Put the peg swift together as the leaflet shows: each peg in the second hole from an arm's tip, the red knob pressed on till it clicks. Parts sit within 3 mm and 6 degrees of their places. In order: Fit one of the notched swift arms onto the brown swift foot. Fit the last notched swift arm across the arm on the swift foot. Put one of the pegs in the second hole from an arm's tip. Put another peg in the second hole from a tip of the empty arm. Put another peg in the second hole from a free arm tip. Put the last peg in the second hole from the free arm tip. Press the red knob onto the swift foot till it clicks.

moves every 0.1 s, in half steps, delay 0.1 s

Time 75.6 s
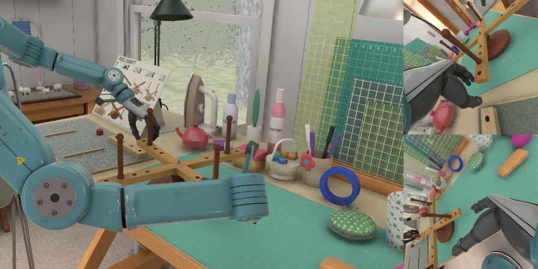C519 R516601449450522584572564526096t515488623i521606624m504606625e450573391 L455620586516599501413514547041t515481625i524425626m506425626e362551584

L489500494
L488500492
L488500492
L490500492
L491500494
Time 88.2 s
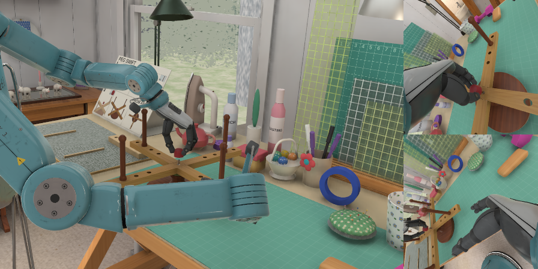C519 R516601449450522584572564526096t515488623i521606624m504606625e450574391 L487608530501599511400500508019t515470624i524437625m507435625e399560563

L498506500
hold
hold
L500502502
hold
L500504500
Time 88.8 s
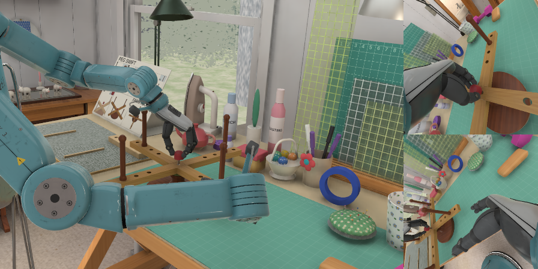C519 R516601449450522584572564526096t515488623i521606624m504606625e450574391 L487609530502599511400501509019t515470624i524437625m506436625e398561563

L500504500
L500506500
L500508500
L498510500
L498510500
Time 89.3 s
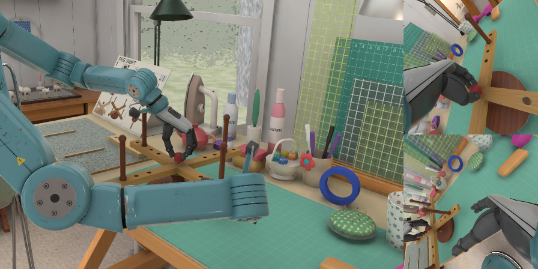C519 R516601449450522584572564526096t515488623i521606624m504606625e450574391 L487611530502599511400501509019t515470624i524437625m506436625e398561563

L500510500
L500508500500500502500
L500504500
L500502500
hold
